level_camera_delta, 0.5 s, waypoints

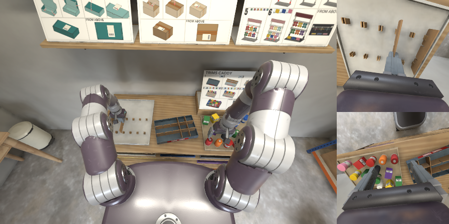R 289 706 318, 0 100 0, -100 0 4, 94. L -338 833 495, 0 100 1, -100 0 3, 2. Base. Camera 1754, 0 82 57, 100 0 0

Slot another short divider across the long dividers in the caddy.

R500500500500500500500 L683490480503488500498 B500500500
